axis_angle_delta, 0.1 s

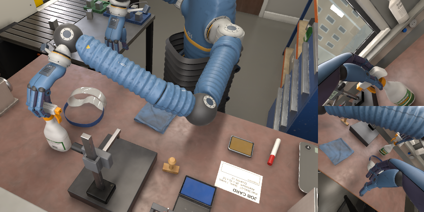R 585 268 202, -20 -18 -96, 70 66 -27, 39, tips 15 15 144, 23 68 142, 6 68 142, -10 69 138. L 902 494 198, 21 21 -95, -69 -66 -30, 25, tips 15 -15 145, 22 -56 142, 6 -55 142, -11 -56 137. Camera 782 1090 769, -28 -63 -73, -93 37 4

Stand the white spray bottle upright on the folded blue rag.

right position: 0.0 0.0 0.0; gripper: 3.9; thumb: 0.0 -0.1 0.0; index: 0.0 0.1 -0.1; middle: 0.0 0.0 0.1; ring: 0.0 0.0 0.0
left position: 0.0 0.0 0.3; rotation: -0.09 -1.00 0.01 0.1; gripper: 1.0; thumb: 0.2 -4.1 -0.3; index: -0.2 2.1 -1.0; middle: -0.1 1.3 -0.6; ring: 0.1 0.5 -0.2
